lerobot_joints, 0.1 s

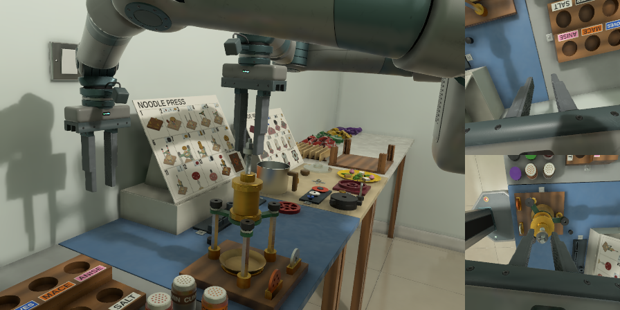R joints 89 4 -81 106 92 -98 -155, 469 99 292, 0 0 -100, 98 -22 0, 36. L joints 99 25 -118 66 -71 71 -151, 753 229 193, 0 0 -100, 12 99 0, 38. Torso joints 787. Base. Camera 151 808 449, 44 -87 -22, -89 -46 5
{"right_j1.pos": 89.5, "right_j2.pos": 3.8, "right_j3.pos": -81.4, "right_j4.pos": 105.7, "right_j5.pos": 91.6, "right_j6.pos": -98.3, "right_j7.pos": -155.4, "right_grip.pos": 28, "left_j1.pos": 99.4, "left_j2.pos": 24.8, "left_j3.pos": -118.4, "left_j4.pos": 66.0, "left_j5.pos": -71.4, "left_j6.pos": 71.5, "left_j7.pos": -150.9, "left_grip.pos": 30, "t1.pos": 786.5, "forward.pos": 0.0, "left.pos": 0.0, "turn_left.pos": 0.0}

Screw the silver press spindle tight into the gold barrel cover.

{"right_j1.pos": 89.4, "right_j2.pos": 3.8, "right_j3.pos": -81.4, "right_j4.pos": 105.7, "right_j5.pos": 91.7, "right_j6.pos": -98.3, "right_j7.pos": -157.3, "right_grip.pos": 0, "left_j1.pos": 99.4, "left_j2.pos": 24.8, "left_j3.pos": -118.4, "left_j4.pos": 66.0, "left_j5.pos": -71.4, "left_j6.pos": 71.4, "left_j7.pos": -150.9, "left_grip.pos": 30, "t1.pos": 786.5, "forward.pos": -0.1, "left.pos": 0.1, "turn_left.pos": 0.0}
